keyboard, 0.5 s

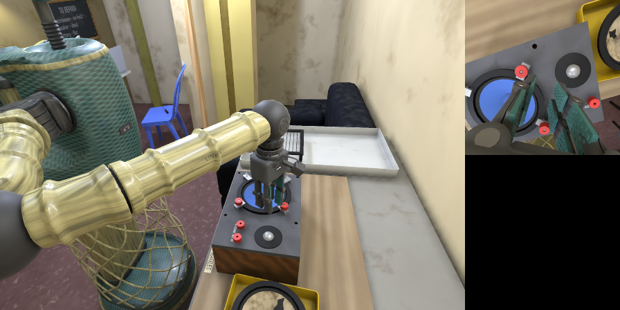R 57 486 503, 0 100 0, -74 -1 -68, 30. Base. Camera 1551, -5 56 83, 100 8 0

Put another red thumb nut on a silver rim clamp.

> a37 s13 q56
